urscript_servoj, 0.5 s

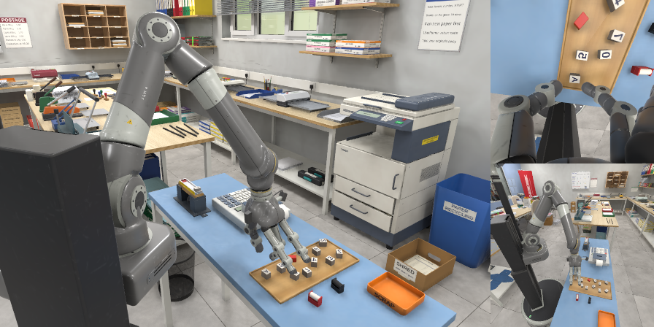R joints -9 31 -56 135 41 36 20, 347 -267 92, 4 -8 -100, -45 -89 5, 31, tips 0 -28 176, 30 124 157, 0 26 178, -30 124 157. Torso joints 764. Base. Camera -474 -505 694, 87 32 -36, 35 -94 0
servoj([-0.1546, 0.5352, -0.9789, 2.3638, 0.7188, 0.6276, 0.3562])
rq_move(203)
set_thumb([0.000, -0.028, 0.176])
set_index([0.030, 0.124, 0.157])
set_middle([0.000, 0.026, 0.178])
set_ring([-0.030, 0.124, 0.157])
set_torso([0.764])
set_base([0.000, 0.000, 0.0000])

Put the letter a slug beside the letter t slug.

servoj([-0.0581, 0.6467, -0.9050, 2.3175, 0.7545, 0.6817, 0.3525])
set_index([0.030, 0.125, 0.157])
set_middle([0.000, 0.025, 0.178])
set_base([0.000, 0.000, -0.0004])
